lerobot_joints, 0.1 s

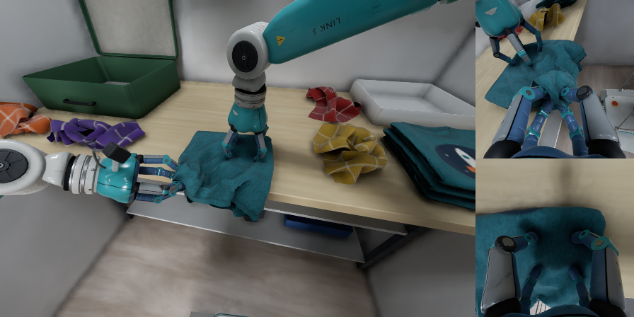R joints 83 8 -98 59 -91 60 28, 497 18 826, 10 4 -99, -76 -65 -10, 72, tips 0 -43 123, 42 0 123, 0 43 123, -42 0 123. L joints 2 42 -32 111 -103 36 -118, 372 144 830, 38 -80 -47, -78 -55 30, 9, tips 0 13 121, 11 0 120, 0 -9 120, -10 0 120. Torso joints 492. Base. Head 5 42. Camera 160 7 1092, 74 7 -67, 9 -100 0
{"right_j1.pos": 82.9, "right_j2.pos": 8.5, "right_j3.pos": -97.6, "right_j4.pos": 58.6, "right_j5.pos": -91.1, "right_j6.pos": 60.4, "right_j7.pos": 27.9, "right_grip.pos": 57, "right_thumb_x.pos": 0.0, "right_thumb_y.pos": -42.6, "right_thumb_z.pos": 122.7, "right_index_x.pos": 42.1, "right_index_y.pos": 0.0, "right_index_z.pos": 122.7, "right_middle_x.pos": 0.0, "right_middle_y.pos": 42.6, "right_middle_z.pos": 123.2, "right_ring_x.pos": -42.3, "right_ring_y.pos": 0.0, "right_ring_z.pos": 123.4, "left_j1.pos": 2.1, "left_j2.pos": 42.0, "left_j3.pos": -32.4, "left_j4.pos": 111.5, "left_j5.pos": -103.2, "left_j6.pos": 35.6, "left_j7.pos": -118.4, "left_grip.pos": 7, "left_thumb_x.pos": 0.0, "left_thumb_y.pos": 12.8, "left_thumb_z.pos": 121.1, "left_index_x.pos": 10.7, "left_index_y.pos": 0.0, "left_index_z.pos": 119.7, "left_middle_x.pos": 0.0, "left_middle_y.pos": -9.2, "left_middle_z.pos": 119.5, "left_ring_x.pos": -9.6, "left_ring_y.pos": 0.0, "left_ring_z.pos": 119.8, "t1.pos": 491.5, "forward.pos": 0.0, "left.pos": 0.0, "turn_left.pos": 0.0, "pan.pos": 5.1, "tilt.pos": 41.9}

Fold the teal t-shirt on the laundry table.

{"right_j1.pos": 82.8, "right_j2.pos": 8.5, "right_j3.pos": -97.6, "right_j4.pos": 58.6, "right_j5.pos": -91.2, "right_j6.pos": 60.3, "right_j7.pos": 27.9, "right_grip.pos": 57, "right_thumb_x.pos": 0.0, "right_thumb_y.pos": -42.8, "right_thumb_z.pos": 122.7, "right_index_x.pos": 42.4, "right_index_y.pos": 0.0, "right_index_z.pos": 122.8, "right_middle_x.pos": 0.0, "right_middle_y.pos": 42.6, "right_middle_z.pos": 123.4, "right_ring_x.pos": -42.7, "right_ring_y.pos": 0.0, "right_ring_z.pos": 122.7, "left_j1.pos": 1.5, "left_j2.pos": 43.0, "left_j3.pos": -31.9, "left_j4.pos": 112.0, "left_j5.pos": -102.0, "left_j6.pos": 35.5, "left_j7.pos": -119.3, "left_grip.pos": 25, "left_thumb_x.pos": 0.0, "left_thumb_y.pos": 26.3, "left_thumb_z.pos": 123.1, "left_index_x.pos": 25.8, "left_index_y.pos": 0.0, "left_index_z.pos": 122.7, "left_middle_x.pos": 0.0, "left_middle_y.pos": -25.2, "left_middle_z.pos": 122.5, "left_ring_x.pos": -25.1, "left_ring_y.pos": 0.0, "left_ring_z.pos": 122.8, "t1.pos": 491.5, "forward.pos": -0.1, "left.pos": 0.0, "turn_left.pos": 0.0, "pan.pos": 5.0, "tilt.pos": 41.8}
